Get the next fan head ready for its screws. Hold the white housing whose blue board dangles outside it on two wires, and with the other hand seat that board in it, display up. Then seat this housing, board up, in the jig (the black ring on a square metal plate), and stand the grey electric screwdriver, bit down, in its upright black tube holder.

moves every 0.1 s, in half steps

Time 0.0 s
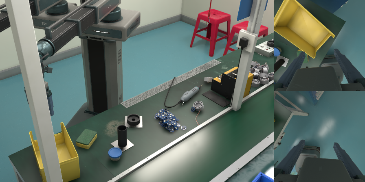C534 R323701531501600500405501531080e330638556 L402701506500600500405500531080e411638530

R501496502500500500460 L501496502500500500494
R514496504499496498460 L514496508500502500500
R534496504498488492460 L533496518501506502500
R564494508497476486500 L564496533501510506500
R591492511496466480461 L592496547502514508500
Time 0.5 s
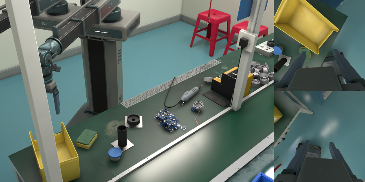C534 R332701532508600499402508519047e333638557 L411701510497600500407497536074e418638533

R610490512494460476500 L611494555502516508500
R614486512491458475500 L616494557500516509500
R612484513490458474500 L615494555499514507500
R612482513488458475500 L613496556499514507500
R611480511488458475500 L613496556498514508500
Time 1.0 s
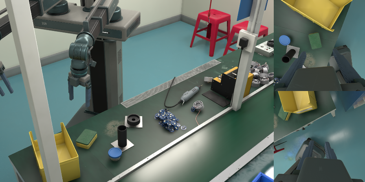C534 R361698535530595497406529481030e346638562 L441701524490599501413491549074e447638547

R610478512488458475500 L613494556498512508500
R608474513485458474500 L613494556498510508500
R608472513485458474500 L612494554496510509500
R608472513484460475500 L613494556493508508500
R608470513484460475500 L612494554492508507500
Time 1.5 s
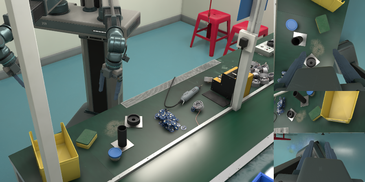C534 R390692538551586501429543445030e359638563 L471700538482598498419486556074e476638563

R605466515483460473500 L612494554494508506500
R605464515482460471500 L612494554492506507500
R605464515480462472500 L612494554491504505500
R605462515480464472500 L614494553490504506500
R603460516480464472500 L614494553489506504500
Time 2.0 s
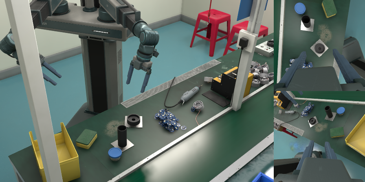C534 R417684542569572508464544418030e373638563 L501699552476597491423486562074e503638579

R602458514480464472500 L614492553489504504500
R602456514480464472500 L612492554489504501500
R601454517479464470500 L612492554489504501500
R601454517476466470500 L611490553487504501500
R601452517476466470500 L614490553486504499500
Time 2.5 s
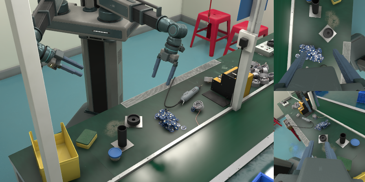C534 R444673546581556520503531405030e389638559 L530697566473594481425492566074e529638595

R600450515478468469500 L614490553486504499500
R598450516480468468500 L616492552485504497500
R597450517477470467500 L616490552485506497500
R597448517477470467500 L614490553485506494500
R597448517479472466500 L614490553485508494500
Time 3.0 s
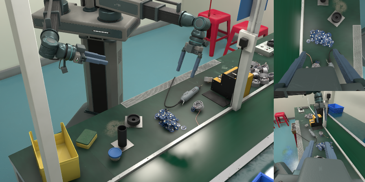C534 R470661550586537535535506407030e408638554 L561696579474592470429503570074e554638612

R597448517481472465500 L614490553484508493500
R582452516483478469500 L599490546487508493500
R561464512486484476500 L572492535490506494500
R532476508492490486500 L540492519
R511488503 L515494510
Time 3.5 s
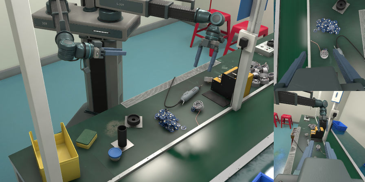C534 R487653553586524545549487414030e424638549 L581695588476590463433512573074e573638623

R501494502499500498500
hold
L498496501
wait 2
R495496503
hold
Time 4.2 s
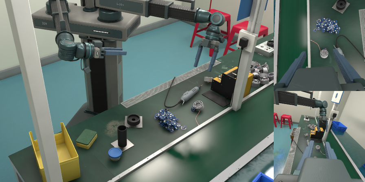C534 R487653553586523545548487414030e425638549 L581695588476590463433512573074e573638623

hold
R499496503
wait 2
R497502504e502508499 L497502502e501508502
R497514504e502518499 L497514502e501518502
R498528501e502532499 L498526501e501532502
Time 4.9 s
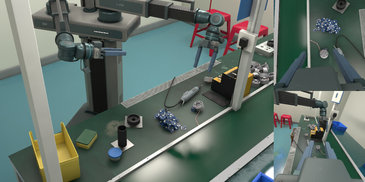C534 R486654553586523545548487413030e424639550 L580696588476590463433512573074e573639623

R498540501e502540499 L501538502e502540499
R499548503e502546499 L499548503e499546498
R499554503e503548501 L499554503e496548497
R499552503e503546501 L498552501e498546497
R498550501501500497500e502546499 L498552501497500502500e499546498
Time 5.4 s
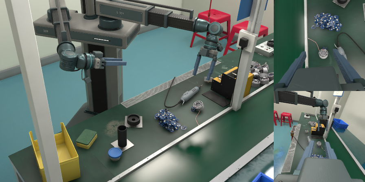C534 R486667553586525544548487414030e425651550 L580708588477590464433511573074e573651623

R499548503e502546499 L498550501e500546500
R498550501e502546499 L499552503e499546498
R497548504e502546499 L499552503e500546500
R497546502e500546500 L499550503e500546500
R499546503e502546499 L498550501e500546500
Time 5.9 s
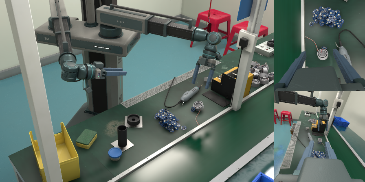C534 R486679553586525544548486414030e425664550 L580721588477590464433512573074e573664623

R498548501e502546499 L498552501e499546498
R499548503e502546499 L498550501e499546498
R498548501e502546499 L499552503e499546498
R499548503e502546499 L499552503e500546500
R499544503e502546499 L498548501e500546500
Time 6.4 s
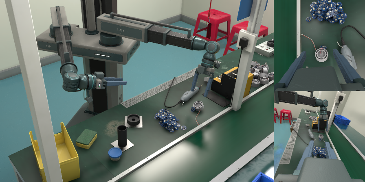C534 R486692553586525544548486414030e425676549 L580733588477590464433512573074e573676623

R499536503e500546500 L498540501e503546505
R498526501e499536498 L499528503e503536505
Re499518498 L499512503e502518503
Le500502500
R497496504
